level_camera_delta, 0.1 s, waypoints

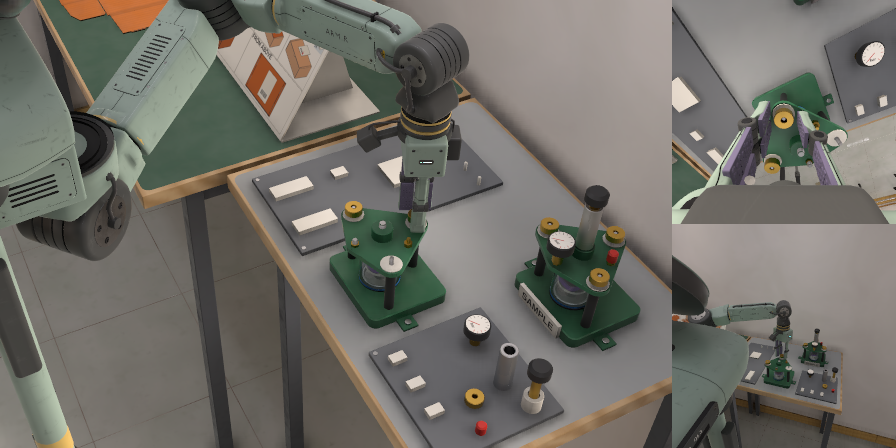R 119 885 951, 0 100 0, 2 0 -100, 33. Base. Camera 1005, 1 69 72, 100 -1 0

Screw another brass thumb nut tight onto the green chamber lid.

R500500500500422500500
